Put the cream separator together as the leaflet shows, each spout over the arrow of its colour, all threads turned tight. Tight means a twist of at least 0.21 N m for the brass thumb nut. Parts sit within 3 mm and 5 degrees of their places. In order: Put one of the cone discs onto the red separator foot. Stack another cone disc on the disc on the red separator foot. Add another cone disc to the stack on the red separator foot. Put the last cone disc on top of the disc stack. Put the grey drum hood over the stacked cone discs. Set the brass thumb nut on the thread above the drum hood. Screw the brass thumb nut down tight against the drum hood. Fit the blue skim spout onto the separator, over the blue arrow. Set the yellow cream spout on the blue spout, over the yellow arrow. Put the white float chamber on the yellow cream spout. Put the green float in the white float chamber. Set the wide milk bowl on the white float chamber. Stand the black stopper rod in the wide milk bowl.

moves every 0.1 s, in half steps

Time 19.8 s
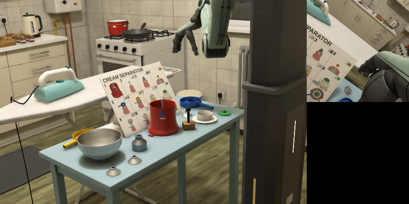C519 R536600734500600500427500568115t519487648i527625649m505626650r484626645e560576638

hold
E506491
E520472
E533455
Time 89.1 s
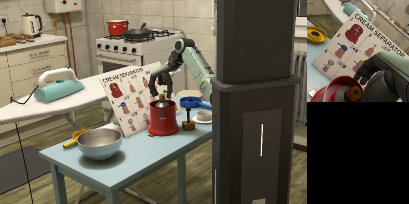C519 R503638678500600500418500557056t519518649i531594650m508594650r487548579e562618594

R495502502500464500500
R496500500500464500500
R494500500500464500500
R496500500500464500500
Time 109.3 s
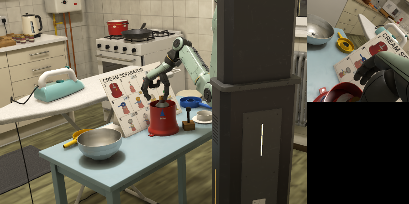C519 R497640676500600500401500512055t527519649i531594650m508594650r487548579e558617605

R489500495t496510499
R489500495t494508499
R488500497t494507499
R488500502t493504499
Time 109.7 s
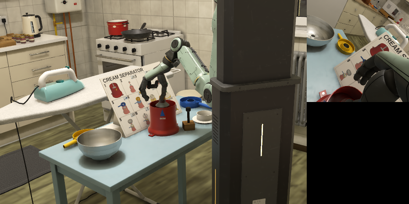C519 R495640674500600500401500512049t524526648i531594650m508594650r487548579e558617604

R488500504t493501500
R487500505t493499500
R489498506t493499500
R488498508t492500499
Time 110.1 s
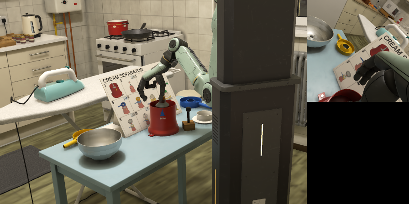C519 R493640674500600500401500513054t523521649i531594650m508594650r487548579e557617605

R489500511t492500499
R492500514t491500499
R494500515t490499499
R495500517t489500499
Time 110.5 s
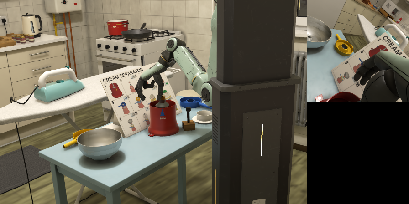C519 R490640676500600500401500513054t524521648i531594650m508594650r487548579e556617606

R504502500t488499499
R507502499t487499499
R505500504500498500500t488497500
R504500506t489496500
Rt489495500
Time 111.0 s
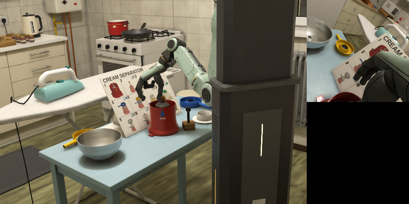C519 R491640675500600500401500513052t520523648i531594650m508594650r487548579e556617606

Rt489494499
R500502504t489493499
R492502499t490492499
R498500490t497498500i500499500
R523500486t502505500i500498500m500498500
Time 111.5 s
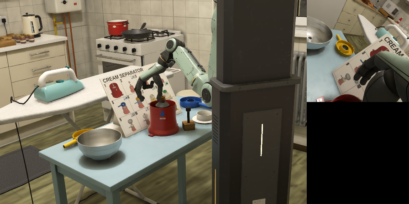C519 R490640673500600500401500513055t515519648i531593650m508594650r487548579e557617605

R546500489t505510499i500496499m500496499r500500497
R554500501500498500500t504511499i500495499m500495499r500500496
R550500516t502507499
R540500534t500496501i500501501m500500501r500500503
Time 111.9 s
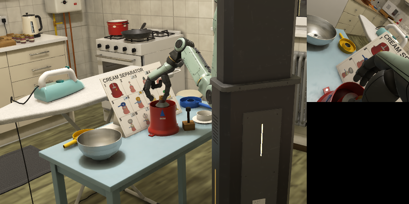C519 R501640674500600500401500512039t520530647i530588649m508589649r487548576e560618602

R525500534t500497501i500498501m500498501
R511500520i500496500m500496500
Ri500499500m500499500
Rt500506499i500498499m500498499r500500498
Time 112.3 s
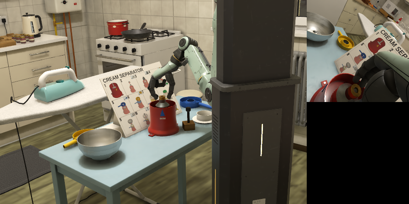C519 R504640678500600500401500512040t520527648i530586650m508587650r487548580e559617605

Rt500499500i500501500m501500500r500500501
Rt500502500i500498500m500498500r500500499
Rt500498501i500501501m500500501r500500501
R499500497t500498500i500501500
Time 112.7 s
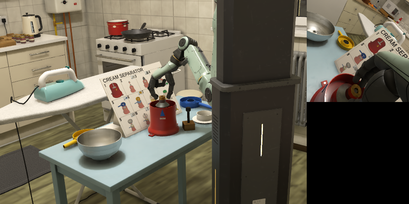C519 R504640678500600500401500512038t520529648i530586650m508586650r487548579e559617605

R499502497t500504499i500498499m500497499r500500499
R498502499t500501500i500498500m500498500r500500501
Rt500503500i500496500m500496500r500500501
Rt500502501m500496501r500500501
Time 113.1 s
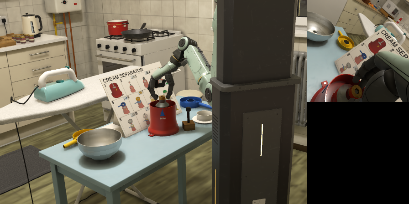C519 R504640678500600500401500512035t520530648i530584650m508583650r487548580e559617605

Rt500503500i500495500m500495500
Rt500503500i500496500m500495500
Rt500504500i500496500m500494500
Ri500496500m500495500
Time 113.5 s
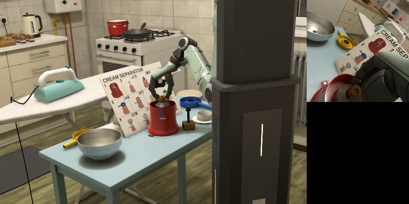C519 R504640678500600500401500512027t520533648i530579650m508578650r487548580e559617605

Rt500499500i500496500m500494500
Ri500496500m500500499
Rt500504499i500499499m500497498
Rt501515497i499496499m500493497r500500497
Rt501520495i499493498m500490497r500500496
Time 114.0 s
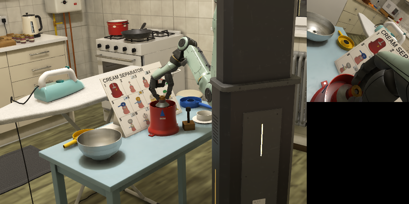C519 R503640678500600500401500512023t520533649i531576650m508575650r487548580e559617605

hold
R501500498500502500500i499492498m499489496r500500496
R501500498500514500500
R500500500500530500500r500500497
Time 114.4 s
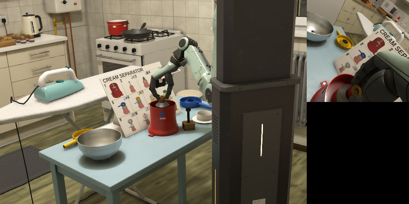C519 R504640678500600500401500517021t519535648i531575650m508575651r487549574e560617603

R500500500500536500500t503518495r500501497
R500500500500538500500t505520494i499492497m500488495r500501497
R500500500501538498500t506523493i498491497m500486494r500501497
R500500500501538498500t508525492i498490497m499485493r500501497
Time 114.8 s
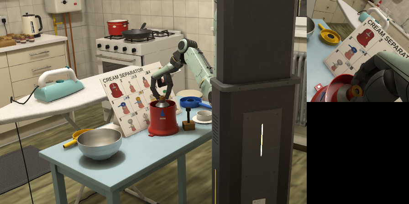C519 R504640678500600500410500544020t515536648i531574649m508576651r487550570e562618596

R500500500500538500500t510525492
R500498500500538500500t511525492r500501498
R499498497500538500500t512525492r500501499
R499500497500538500500
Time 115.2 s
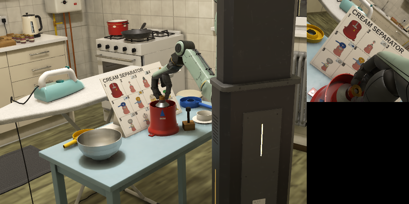C519 R504640678500600500426500567019t514536648i532574650m507575650r487551568e564619591

R499500497501538498500
R498500499501538498500t512524492i497490496
R500500500500538500500
R500500500500538500500t515524492
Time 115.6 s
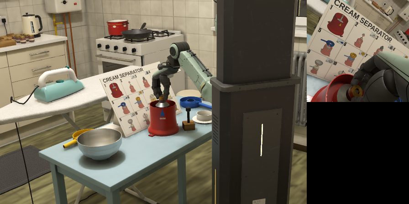C519 R504640678500600500448500585019t513536648i531574649m507576650r487551568e565619588

R500500500500540500500
R496500498500540500500
R494500498498538499500t516524492i497487496m500488495
R494500498498536499500
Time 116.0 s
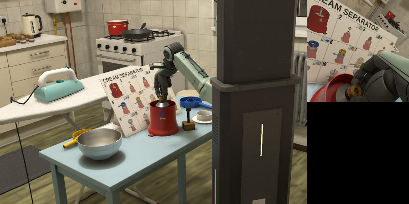C519 R504640678499600500472499596019t516536648i531575649m507574650r487551568e565619588

R496500498500524500500
hold
R498500499498502499500
hold
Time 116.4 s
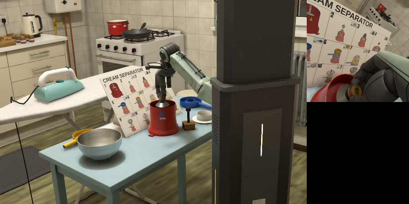C519 R504640678500600501485499599020t518536648i531575650m507575650r487551568e564619589

hold
Rt511520494i498490497m500488495
Rt504508498i499496499m500495498
R498502499t500499500i500501500m500501500
hold
Rt501499500i500501500m500501500
Rm500501500
Rt501498500i500502500m500503500
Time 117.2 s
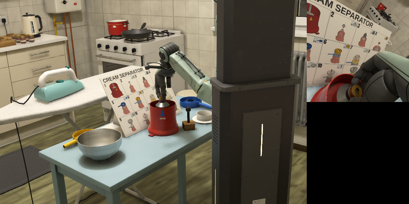C519 R504640678500600500485500599025t517533648i531577650m507577650r487551568e564619589

Rt502494500i499507500m500508500r500499503
Rt502491500i499510500m501512499r500499506
Rt502490500i500511500m501511499r500499506
Rt501490500i500510500m501509500r500499507
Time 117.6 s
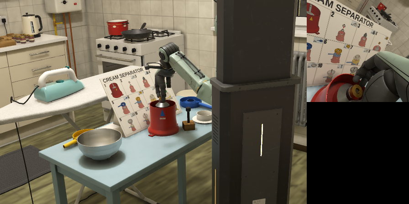C519 R503640678500600500485500599047t519523648i531589650m508590650r487550574e564619589

Rr500499506
Rr500499505
Rm500501500
hold
R500498500
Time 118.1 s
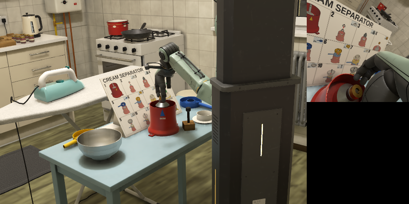C519 R503640678500600500485500599056t519518648i531594650m508594650r487549580e564619589

hold
R499498502500486500500
R497500501500470500500
R498500499500464500500
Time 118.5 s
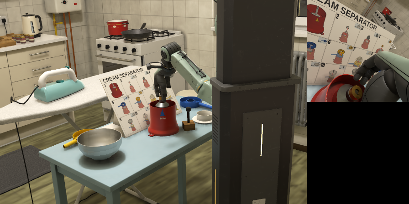C519 R503640678500600500474500597056t519518648i531594650m508594650r487549580e564619589

R498500499500462500500
R497500501500462500500
R497500501500464500500
R497500501500464500500
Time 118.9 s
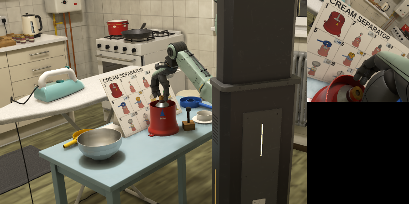C519 R503640678501600500447500585056t519518648i531594650m508594650r487549580e564619589

R499500502499464502500
R499500502499464502500
R497500501500464500500
R498500499500462500500
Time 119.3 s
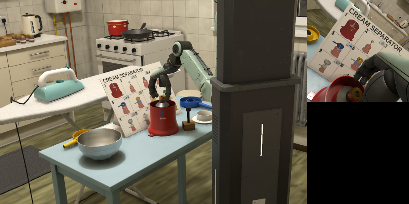C519 R502640678500600500426500567056t519518648i531594650m508594650r487549580e563619592

R498500499500462500500
R497500501500464500500
R497500501498464499500
R497498501498464499500
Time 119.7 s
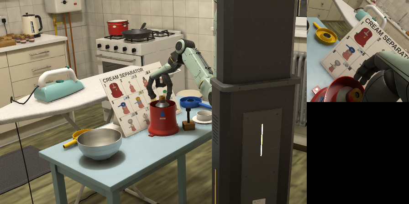C519 R502640678500600500409500542056t519518648i531594650m508594650r487549580e561618597

R497500501499464502500
R497500501499464502500
R498500499498464499500
R500500500500478500500
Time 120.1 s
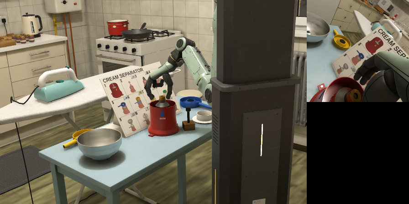C519 R501640678500600500402500518056t519518648i531594650m508594650r487549580e559617605

R500500500500494500500
hold
hold
hold
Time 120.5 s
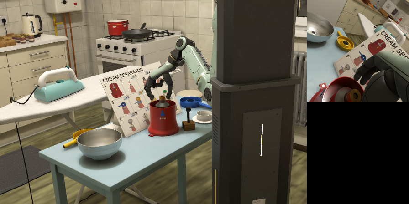C519 R501640678500600500401500512056t519518648i531594650m508594650r487549580e559617605

R496500500
R492500499
R489500495
R490500494
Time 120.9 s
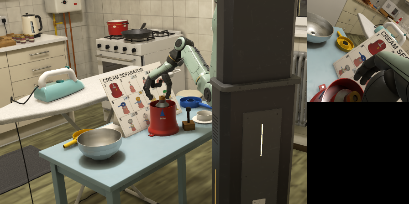C519 R499640678500600500401500512058t519517648i531594650m508594650r487549580e558617605

R489500495
R489500495t501503501
R488500493t502506501
R489500491t502508500
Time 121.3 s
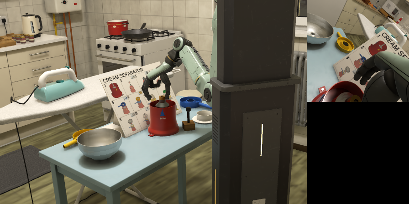C519 R498640677500600500401500512062t519512649i531594650m508594650r487549580e558617605

R488500493t502510500
R490500494t501511499
R488500493t501512499
R486500496t499513499
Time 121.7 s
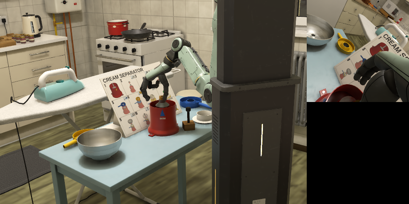C519 R496640675500600500401500513058t522517649i531594650m508594650r487549580e558617604

R486498503
R487498505
R489500506t496503499
R490500504t495501499
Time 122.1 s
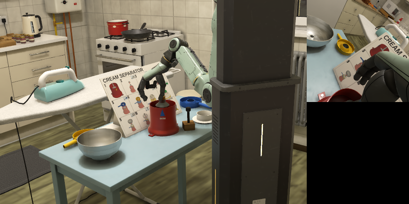C519 R493640675500600500401500513050t523524648i531594650m508594650r487549580e557617605

R489500506t494500500
R492500510500498500500t494497500
R493500512t494496500
R495502513t493496500
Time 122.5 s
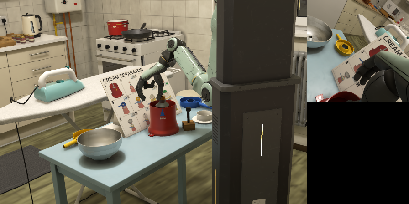C519 R491640676500600500401500512051t523523648i531594650m508594650r487549580e556617606

R496502516t491496500
R498500516t490496500
R499502517t489495500
R504502517t490493500
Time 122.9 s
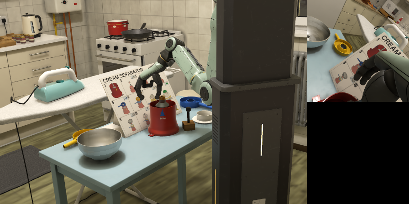C519 R489640678500600500401500513051t521524648i531594650m508594650r487549580e555616608

R506502516t490492500
R506504516t490490500
R506504516t494488500
R510502513t495487500
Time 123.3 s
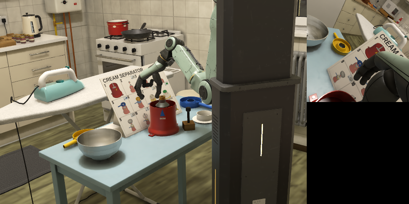C519 R489640680500600500401500512050t516525648i531594650m508594650r487549580e554616611

R513502510t499488500
R515502506t502489500
R513502505t504490500
R511502505t506492500
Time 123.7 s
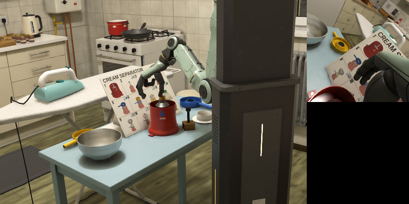C519 R491640683500600500401500512058t512517648i531594650m508594650r487549580e554615612

R514502504t507493501
R513502499t508497501
R512502496t508500501
R512502496t508501501
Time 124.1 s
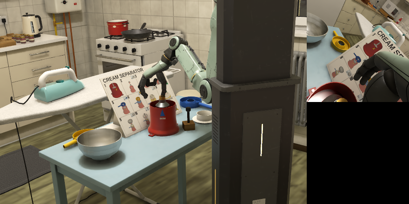C519 R494640684500600500401500512061t515514649i531594650m508594650r487549580e555615612

R513502495t508501500
R514500493t508500500
R513502490t509499500
R510502487
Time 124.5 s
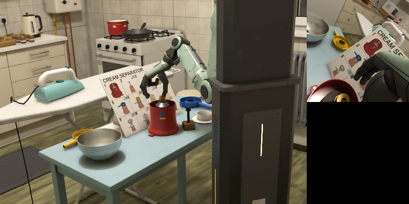C519 R496640683500600500401500511058t517516648i531594650m508594650r487549580e556616611

R509500484t509500501
R506500485
R506500485t509503500
R504500484t507506500
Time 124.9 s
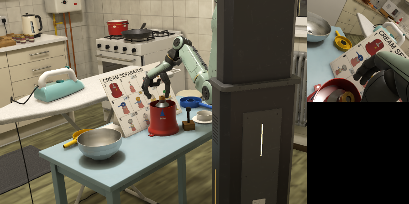C519 R498640681500600500401500511062t521512649i531594650m508594650r487549580e557616609

R500502485t506508500
R497500486t505509500
R496500488t502509500
R495500487t501510499
